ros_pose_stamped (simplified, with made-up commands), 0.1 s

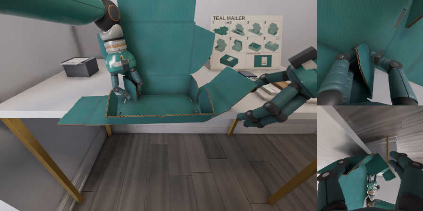R 445 -213 75, 37 50 -78, -90 41 -15, 90, tips 0 -55 145, 12 53 147, -12 53 147. L 582 98 20, -7 -16 -98, -38 92 -12, 0, tips 0 5 144, 12 -14 148, -12 -5 146. Base. Head 0 34. Camera 193 0 241, 83 0 -56, 0 -100 0
right_pose: {position: {x: 0.4454, y: -0.2132, z: 0.0749}, orientation: {x: -0.530, y: 0.782, z: 0.112, w: 0.310}}
right_gripper: {position: 0.0901}
right_thumb: {thumb_x: 0.0000, thumb_y: -0.0545, thumb_z: 0.1454}
right_index: {index_x: 0.0115, index_y: 0.0527, index_z: 0.1467}
right_middle: {middle_x: -0.0115, middle_y: 0.0526, middle_z: 0.1465}
left_pose: {position: {x: 0.5818, y: 0.0980, z: 0.0200}, orientation: {x: 0.190, y: -0.978, z: 0.073, w: 0.049}}
left_gripper: {position: 0.0000}
left_thumb: {thumb_x: 0.0000, thumb_y: 0.0050, thumb_z: 0.1436}
left_index: {index_x: 0.0115, index_y: -0.0139, index_z: 0.1477}
left_middle: {middle_x: -0.0115, middle_y: -0.0051, middle_z: 0.1458}
base: {forward: 0.0000, left: 0.0000, turn_left: 0.000}
head: {pan: -0.001, tilt: 0.599}

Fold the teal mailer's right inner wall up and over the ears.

right_pose: {position: {x: 0.4502, y: -0.1969, z: 0.0728}, orientation: {x: -0.556, y: 0.764, z: 0.049, w: 0.324}}
right_gripper: {position: 0.0899}
right_thumb: {thumb_x: 0.0000, thumb_y: -0.0534, thumb_z: 0.1454}
right_index: {index_x: 0.0115, index_y: 0.0527, index_z: 0.1464}
right_middle: {middle_x: -0.0115, middle_y: 0.0524, middle_z: 0.1464}
left_pose: {position: {x: 0.5813, y: 0.1010, z: -0.0012}, orientation: {x: 0.192, y: -0.977, z: 0.062, w: 0.062}}
left_thumb: {thumb_x: 0.0000, thumb_y: -0.0093, thumb_z: 0.1371}
left_index: {index_x: 0.0115, index_y: 0.0043, index_z: 0.1410}
left_middle: {middle_x: -0.0115, middle_y: 0.0084, middle_z: 0.1403}
base: {forward: -0.0001, left: 0.0000, turn_left: 0.000}
head: {pan: 0.000, tilt: 0.599}
